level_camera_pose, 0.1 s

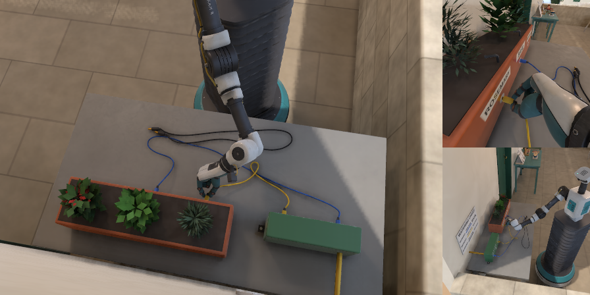R -94 1218 292, -10 84 -54, -98 0 18, 0, tips 12 36 124, 18 58 126, 7 44 69, -10 40 61, -21 40 55. Base. Camera 2075, -3 93 36, 100 4 0
R476804323490584446402500518000t500500500i500500500m500500500r500500500l500500500 B500500500

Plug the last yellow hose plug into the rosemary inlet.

R476805324490584446402500518000t505520493i502479492m500500497r500501497l500500499
